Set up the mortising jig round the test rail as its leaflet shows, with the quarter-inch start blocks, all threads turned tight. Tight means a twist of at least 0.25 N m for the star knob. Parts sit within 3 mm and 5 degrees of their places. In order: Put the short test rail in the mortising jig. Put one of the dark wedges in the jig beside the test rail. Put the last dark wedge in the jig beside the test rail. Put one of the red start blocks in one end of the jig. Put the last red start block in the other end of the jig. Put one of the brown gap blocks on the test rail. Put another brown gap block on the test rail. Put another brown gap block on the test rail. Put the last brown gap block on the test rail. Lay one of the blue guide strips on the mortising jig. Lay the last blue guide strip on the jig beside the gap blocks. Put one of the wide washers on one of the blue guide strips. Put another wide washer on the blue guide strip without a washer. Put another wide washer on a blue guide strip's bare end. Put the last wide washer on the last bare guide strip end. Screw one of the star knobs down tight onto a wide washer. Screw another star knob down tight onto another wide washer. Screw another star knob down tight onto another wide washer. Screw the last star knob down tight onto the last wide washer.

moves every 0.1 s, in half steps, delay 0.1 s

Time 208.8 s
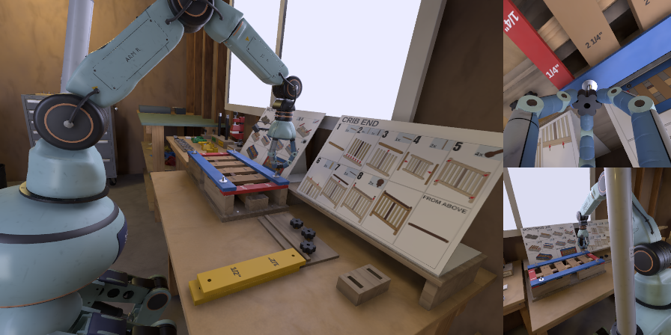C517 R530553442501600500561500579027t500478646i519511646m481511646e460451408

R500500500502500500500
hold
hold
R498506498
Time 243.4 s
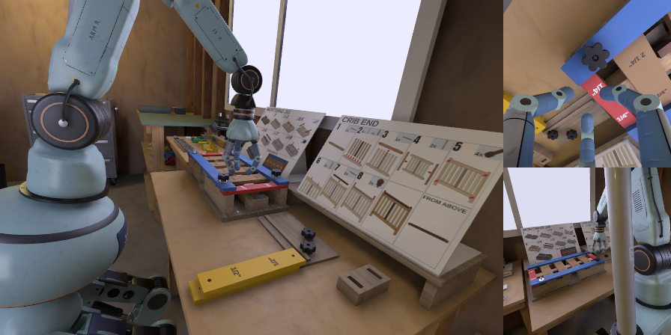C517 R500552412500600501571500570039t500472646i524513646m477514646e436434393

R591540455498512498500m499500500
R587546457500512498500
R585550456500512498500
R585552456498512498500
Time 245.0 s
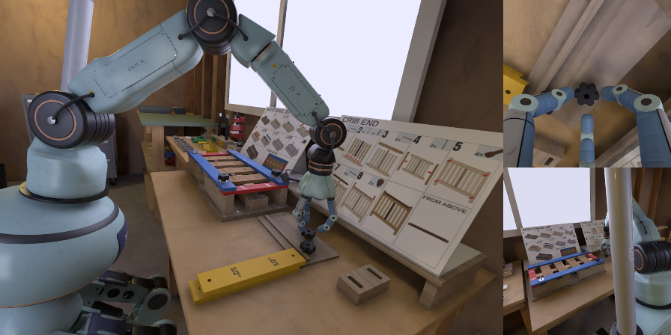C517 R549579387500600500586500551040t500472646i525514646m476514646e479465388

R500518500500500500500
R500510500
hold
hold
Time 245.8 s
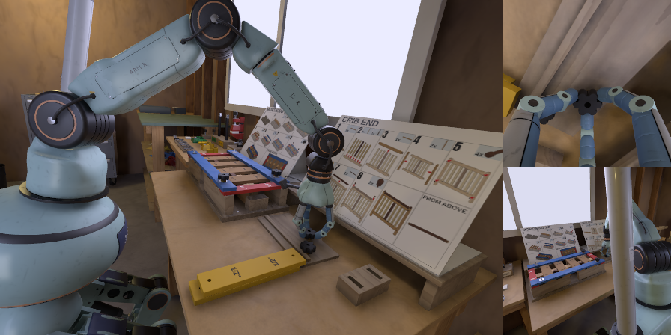C517 R549584387501600500586499551028t500479647i520511647m481511648e481467388

R500502500t500503497i495497496m506496495
Rt500506496i492496495m509495494
R500488500m508495496
R500464502
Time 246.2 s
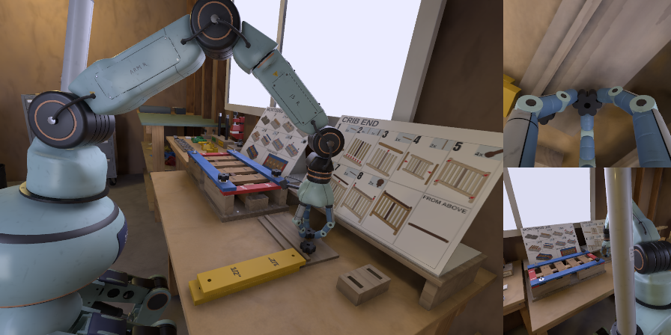C517 R549584387500600500586499551028t500478646i520511646m481511646e481467388

R494448514
R485448534500498500500
R474450553500496500500
R468446571500494500500
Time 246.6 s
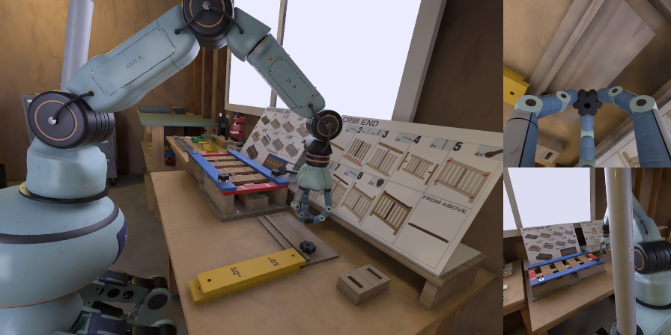C517 R547573392501600500586499552027t500478646i520511646m481511646e476462389

R464444577500492502500
R464442581500494502500
R464444579500494502500
R466444579500494500500
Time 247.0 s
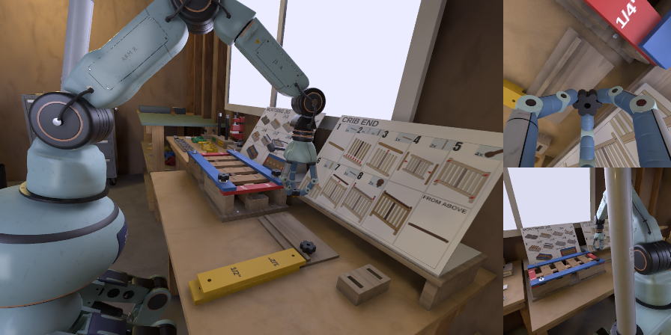C517 R539561409501600500583499556027t500478646i520511646m481511646e467453396

R464448583500494500500
R461458587500492502500
R459472589502492502500
R457486593502494500500
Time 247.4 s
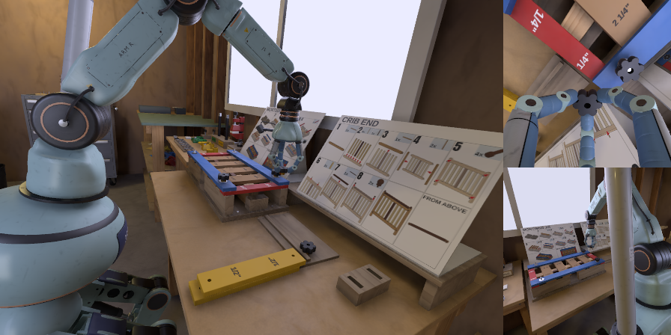C517 R531550428501600500580500560027t500478646i520511646m481511646e459448401

R457496593500494500500
R457500595500492502500
R457502597502492502500
R457502595502492500500i492496497m507494497
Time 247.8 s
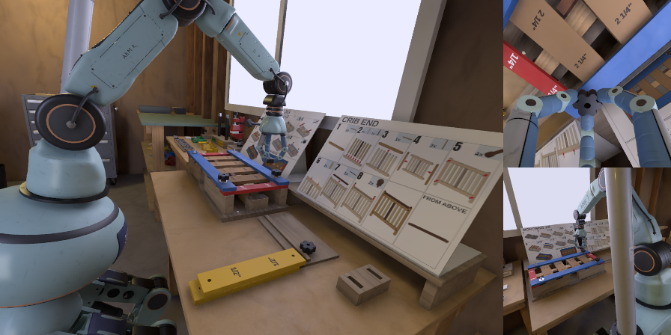C517 R522549449500600500576500564027t500478646i520511646m481511646e455447408

R457500593502492500500
R457502595502492500500
R457502595500492500500
R457502595500492500500
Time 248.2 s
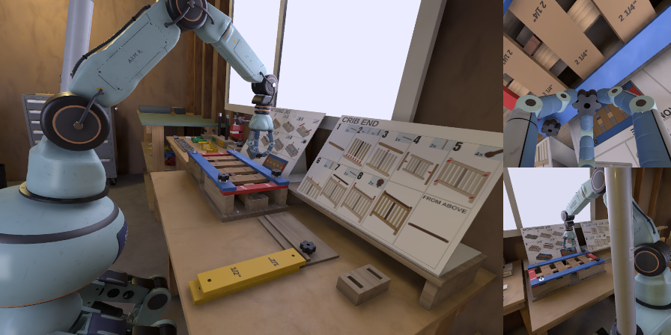C517 R512550470501600500572500569027t500478646i519511645m481510646e453450416

R455502595502492502500
R457502597502492502500
R457502595502494500500
R457502593502494500500i493495497
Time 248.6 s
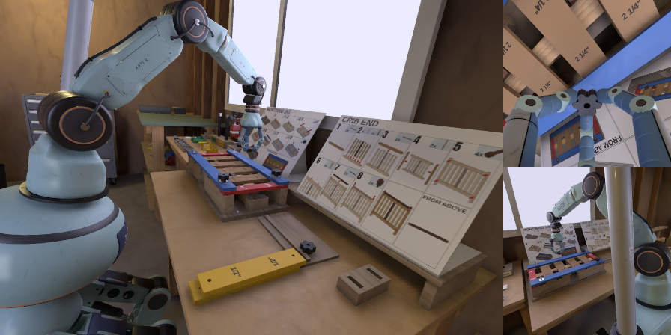C517 R503550491500600500568500573027t500478646i519511645m481510646e452455427

R455502595502492500500
R457502595502492500500
R459502593500492500500
R459502591500492500500
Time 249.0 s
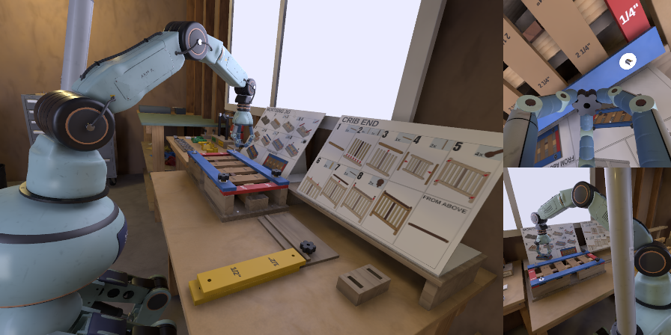C517 R493550512500600500564500577027t500478646i519510645m481510646e450463439

R466508577502494500500
R476518553502496500500
R487518530
hold
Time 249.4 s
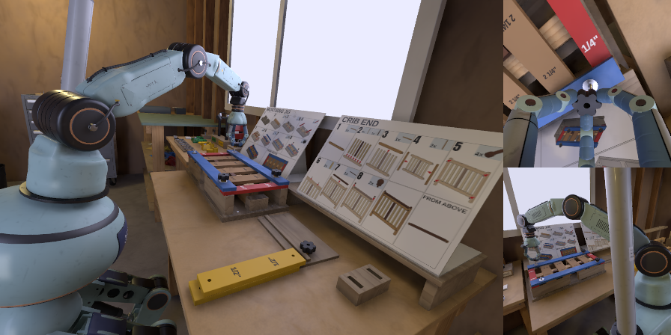C517 R487553527500600500561500579027t500478646i519510645m481510646e448475450

R498502502
hold
hold
R500506500
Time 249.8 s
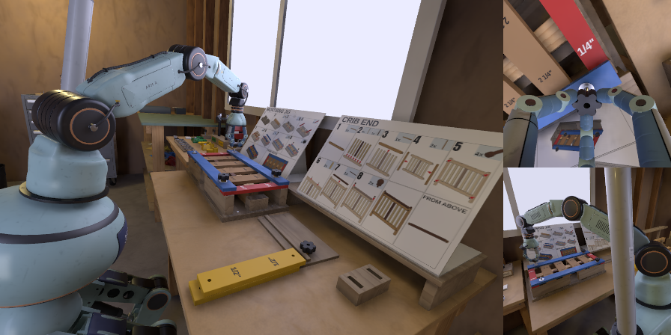C517 R486553528500600501561499579027t500478646i519510645m481510646e448477451

R500514500
R500520500
R500522500500508500500
R500514500500546500500
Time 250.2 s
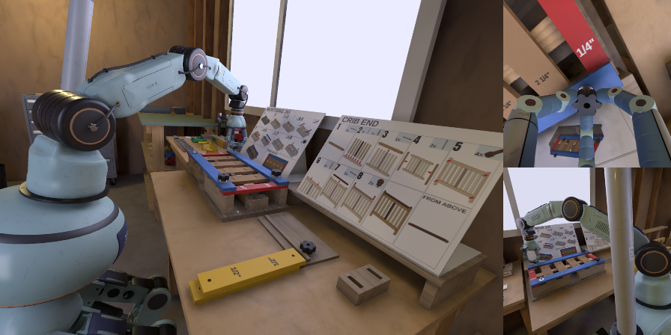C517 R486557528500600501562500579027t500478646i519510645m481510646e448477451

R500504500500586500500
R500502500500604500500
R500502500500600500500
R500500500500562500500
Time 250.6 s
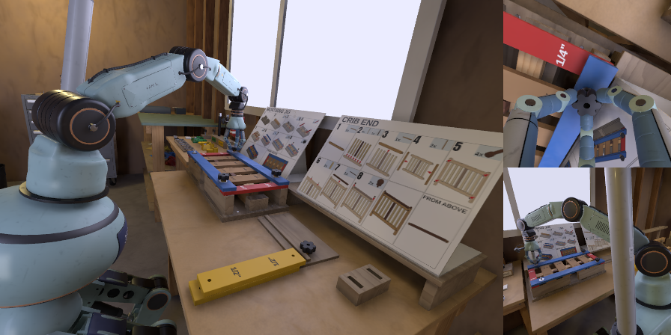C517 R486558528500600501596500527027t500478646i519510645m481510646e448478452

R500500500500520500500
hold
hold
R498502504t500505498i495497497m505496497
R498502506t500502499i498499499m502499499
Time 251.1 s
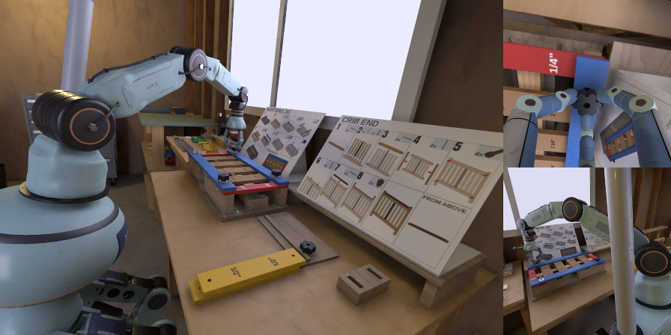C517 R486558528500600501600500509027t500478646i519510645m481510646e448478451

R496502508t500499500i501500500m499501500
R494502508t500496500i503501500m498502500
R494502510t500494500i506502500m497502500
R494504508t500491501i509505501m494504500
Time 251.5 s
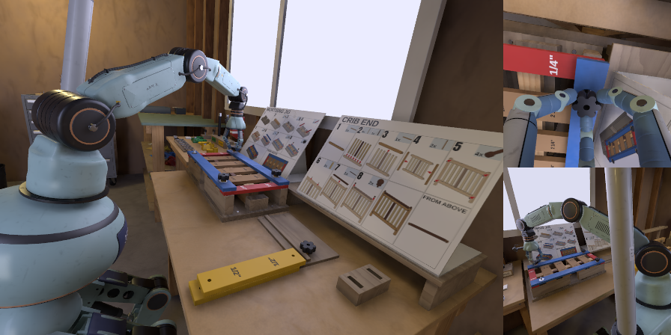C517 R486558529500600500600500510032t500476646i520511645m477512646e448479452

R494504508m495504500
R494502506m496504500
R484500500500492500500
R470500495500484500500
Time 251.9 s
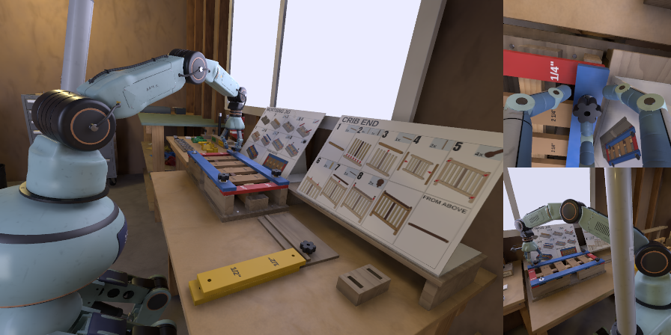C517 R484558530500600500600500510050t500468647i528515646m470517647e447480453

R464500499500482500500
R464500509500482500500m502495499
R469502519500482500500m505494499
R473502527500482500500m509493499
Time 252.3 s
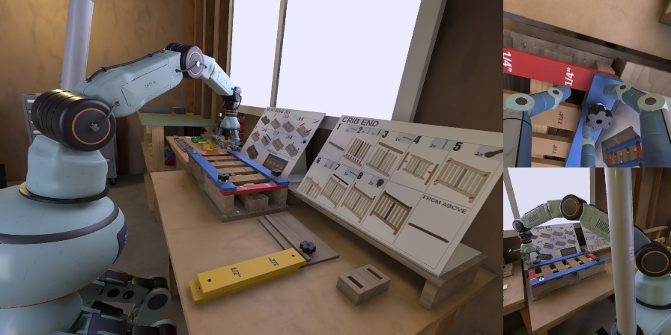C517 R478558530501600500598499522055t500468647i529516646m463522647e444476452

R487500534502482500500m512495498
R503500536502480500500m514496498
R521502527500480500500m513501499
R534504513500480500500m508504500
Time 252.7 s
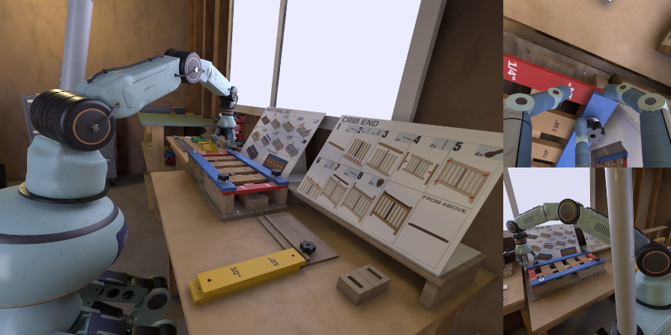C517 R475558536501600501594499535049t500467647i529516646m469508645e442481456

R536504497500480500500m503508501
R535506483500480502500m499510502
R527506475500480502500m495512503
R519504469500480500500m490510504
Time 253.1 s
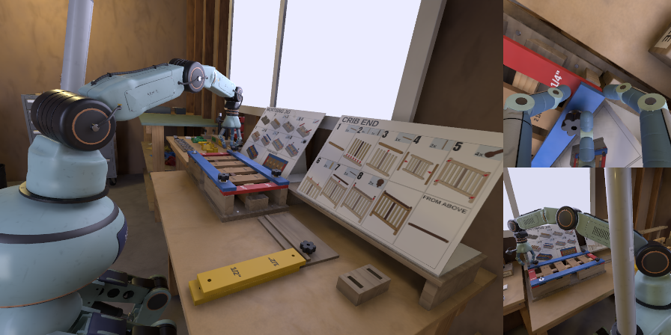C517 R481558536500600501588499548041t500467647i529516646m483511643e445486457

R509504462500482500500m488509504
R497502460500482500500m488506503
R485500466500482500500m490502502
R475500473500482500500m492498501
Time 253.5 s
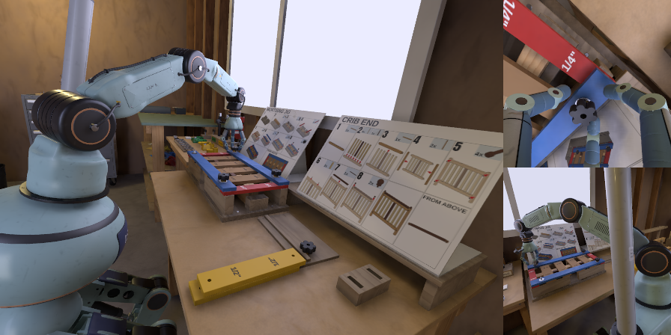C517 R483558529501600501580499560051t500467647i529516646m476526647e446477452

R468500483500482502500m495494500
R466500493498482502500m499491500
R464500503498482500500m505489499
R466502515500482500500m509487498
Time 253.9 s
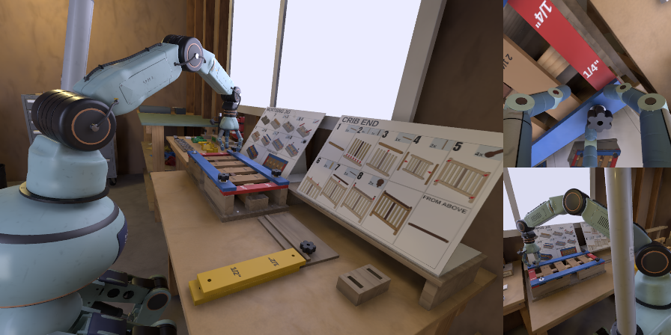C517 R478558525500600501571499571059t500467647i529516646m461527648e444470449

R475502527500482502500m514488498
R489500536500480502500m518490497
R511502534500480500500m516497498
R527504525500480500500m511503499
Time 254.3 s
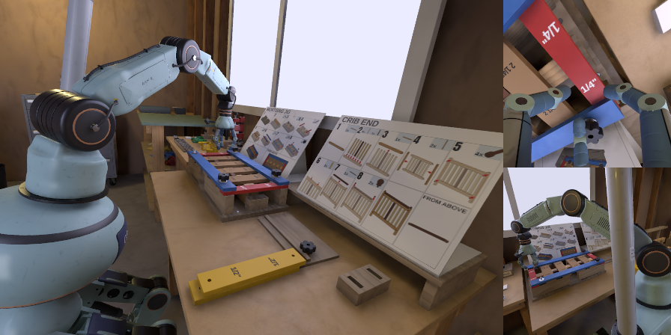C517 R472558530500600500561500579050t500467647i529516646m466506646e442473452

R534504511502480500500m505507501
R536504499502480500500m499510502
R536504487500480500500m493511504
R533506477500482500500m489513505
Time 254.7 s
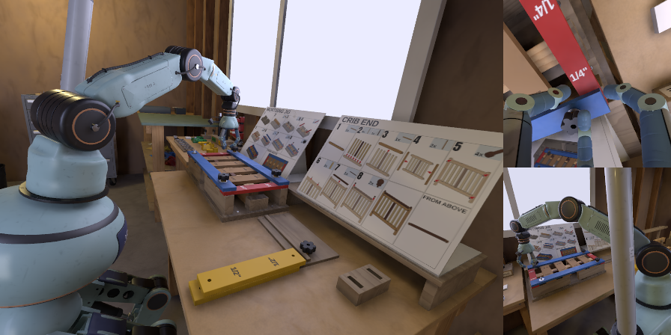C517 R478558532501600501549499587038t500467647i529516646m485507642e444478454

R525506467500482502500m483511506
R515504460498482502500m480509506
R501502462498482500500m483502503
R489502466500484500500m489497501
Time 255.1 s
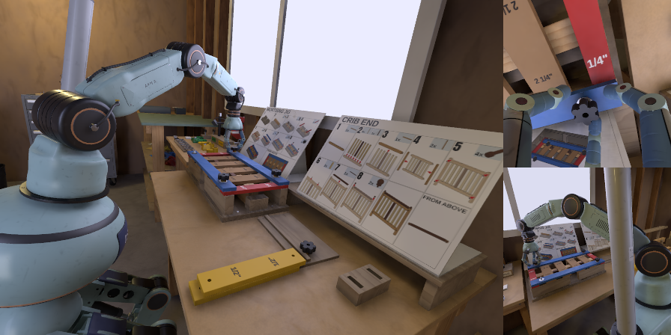C517 R483558527500600501535499594052t500467647i529516646m476527647e446474450

R481502471500484500500m494494501
R473500477498482500500m500491500
R466500489498482502500m505489500
R464500503500482502500m509487498
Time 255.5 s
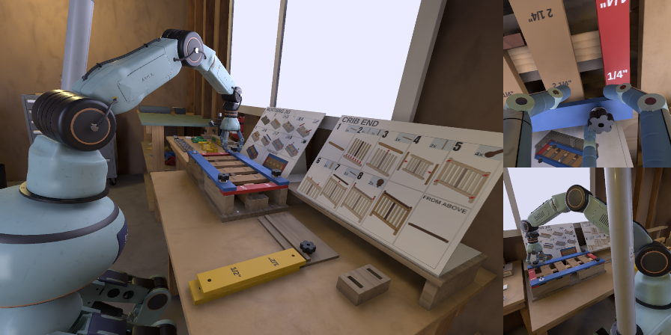C517 R479559520501600501522499597060t500467647i529516646m459527648e445467446

R469500519500482500500m515490498
R479502531500480500500m519494497
R499502536500480500500m516502498
R517502535500480502500m510507500
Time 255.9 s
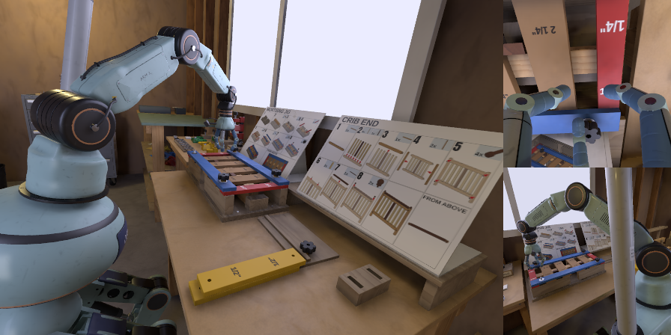C517 R473558523501600501510499600049t500467647i529516646m467505645e442467447

R527504525500480502500m503510502
R534506513500480500500m496511503
R536506503500480500500m491511504
R536506491500482500500m486509505
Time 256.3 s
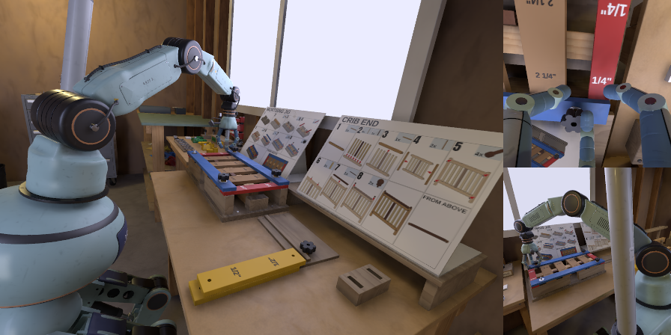C517 R478558528500600501495499600040t500467647i529516646m485511642e444473450

R535504479500482500500m485507505
R527500471500482500500m488503503
R515500466498482500500m491499502
R503502464498484500500m495495501
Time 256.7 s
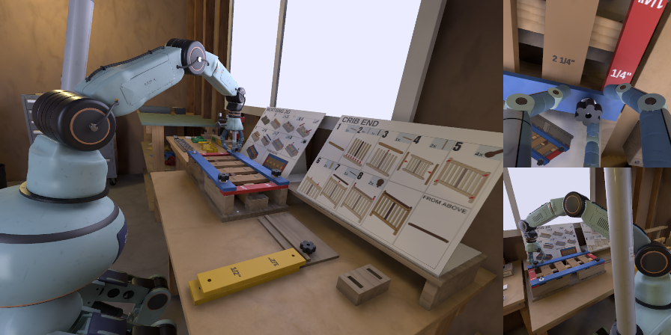C517 R485559523500600501479499598054t500467647i529516646m470527648e447471447

R493500466500482500500m499492500
R483500467500482500500m504489499
R473500477498482500500m508487498
R466500489498482500500m512489497
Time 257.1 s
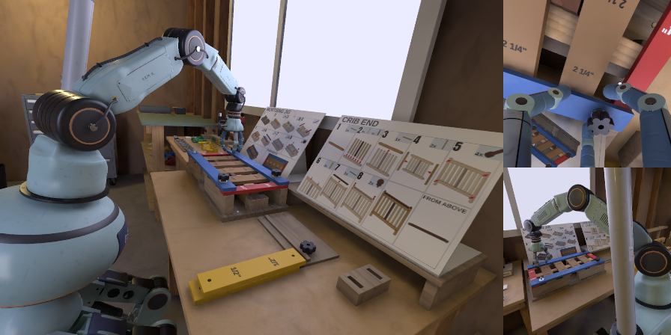C517 R484559517501600501467499595058t500467647i529516646m459522649e447466444

R466500509500482502500m514492497
R473500525500480502500m512497498
R489502534500480500500m508503499
R505504536498480500500m503508501
